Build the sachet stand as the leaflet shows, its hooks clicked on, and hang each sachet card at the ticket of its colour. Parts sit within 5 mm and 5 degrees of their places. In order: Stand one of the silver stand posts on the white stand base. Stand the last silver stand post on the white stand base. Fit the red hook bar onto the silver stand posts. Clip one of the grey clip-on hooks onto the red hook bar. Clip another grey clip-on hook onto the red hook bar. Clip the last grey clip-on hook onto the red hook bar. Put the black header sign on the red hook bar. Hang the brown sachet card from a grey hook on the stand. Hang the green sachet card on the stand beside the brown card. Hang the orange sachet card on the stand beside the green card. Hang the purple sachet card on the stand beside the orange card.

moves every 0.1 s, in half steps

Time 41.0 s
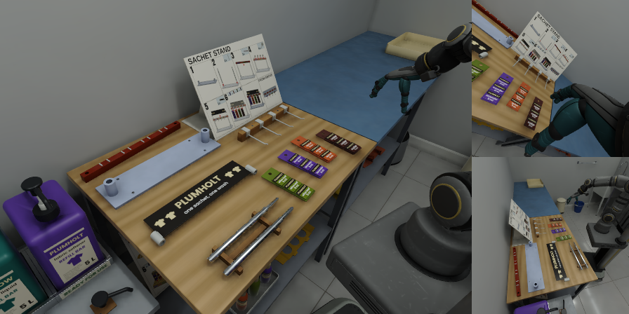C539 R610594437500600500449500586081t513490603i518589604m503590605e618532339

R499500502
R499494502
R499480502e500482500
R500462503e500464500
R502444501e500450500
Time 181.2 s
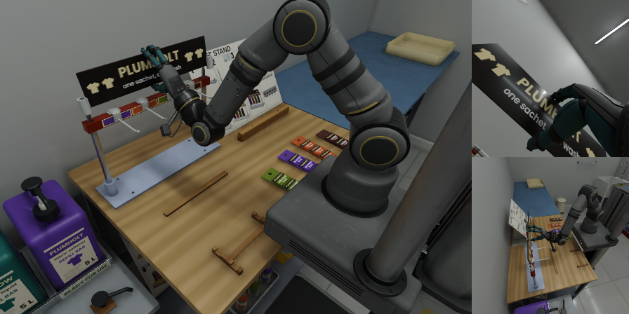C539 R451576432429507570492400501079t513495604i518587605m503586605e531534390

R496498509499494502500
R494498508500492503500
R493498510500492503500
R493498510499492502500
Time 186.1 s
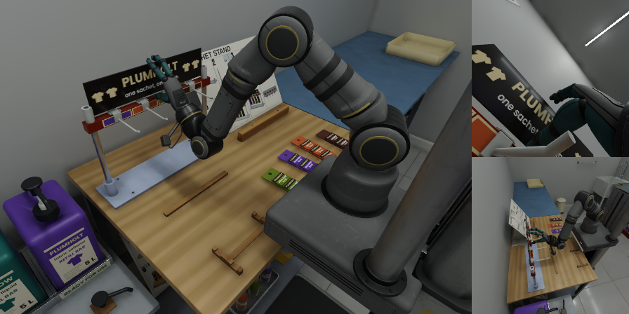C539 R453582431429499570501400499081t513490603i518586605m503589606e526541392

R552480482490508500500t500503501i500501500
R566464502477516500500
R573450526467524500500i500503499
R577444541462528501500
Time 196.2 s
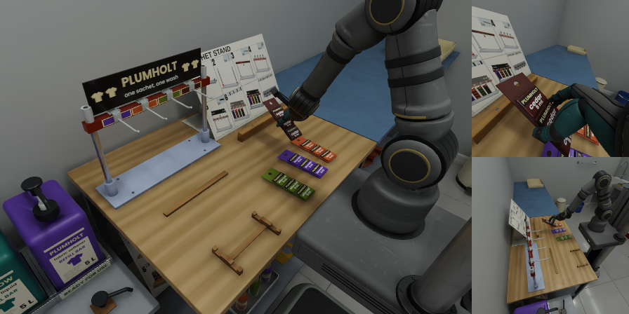C539 R544626459460583538569501572054t513510605i517578607m503576605e568523385

R377474437525498527500
R378478432525498529500
R382480430527498531500
R392482430530498533500
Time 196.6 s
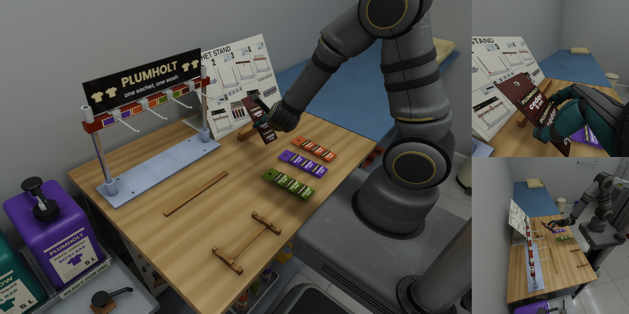C539 R524622449447570549569501573054t513510605i518579607m503576605e564524381

R402484433532498534500
R418488443533498535500
R433490449533498535500
R450494457534498538500
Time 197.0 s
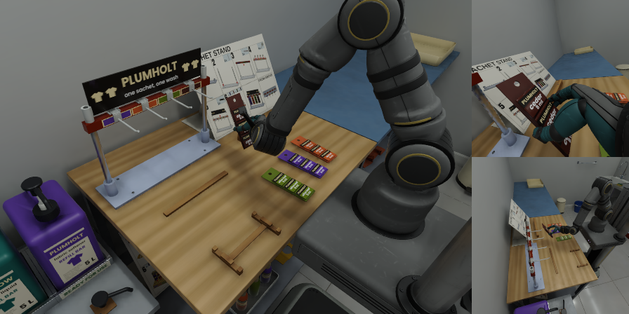C539 R511619440436548559568500573054t513510605i518579607m503576605e555528379

R463496462534498538500
R474498468534498538500
R480498470533498535500
R485500473533498535500
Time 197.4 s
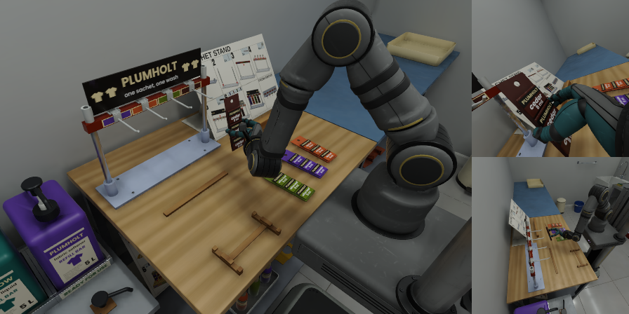C539 R506618434428523565567500574054t513510604i518579607m503576605e546535379

R485500476532498534500
R480500487527498528500
R477500500520500520500
R481500505
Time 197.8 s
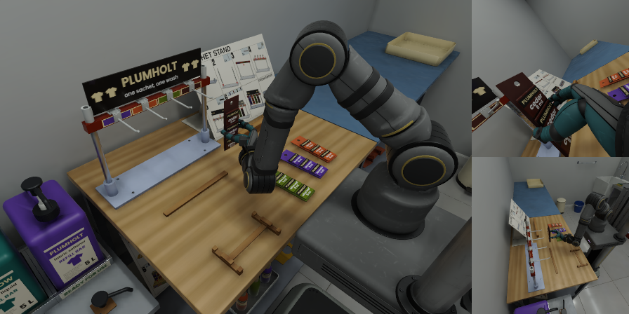C539 R503618432426502567567500574054t513510604i518579607m503576605e538543379

R490500507505500506500
Rt501510499i499500500m500490500
hold
Ri499497500m500491499
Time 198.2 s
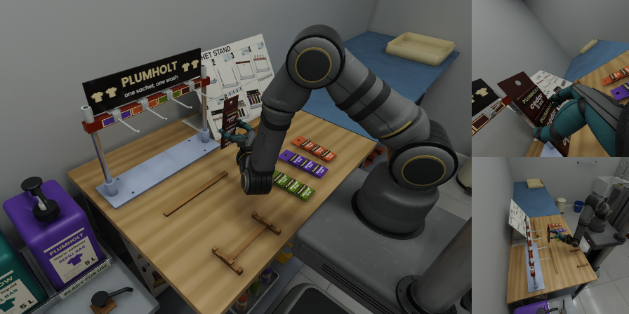C539 R502618433426500567567500574055t514510605i517579607m503576606e537545379

hold
hold
hold
hold
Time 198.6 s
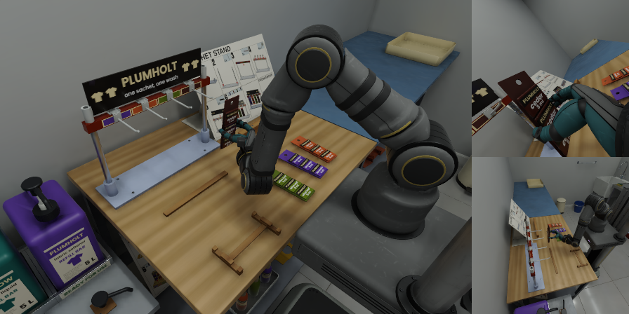C539 R502618433426500567567500574054t514510605i517577607m503576605e537545379

hold
R478496509501500496500
R459496517503500492500t499510499i500499500
R445494523504500491500
R445496529504500491500
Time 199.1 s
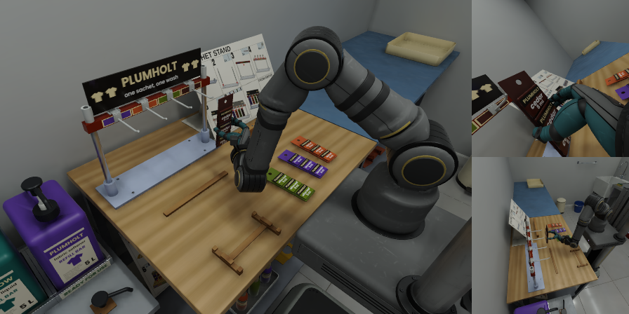C539 R497617435426501567567497574054t514510605i517578607m503576605e536546379

R453500529
R463502529
R469506527
R472508527
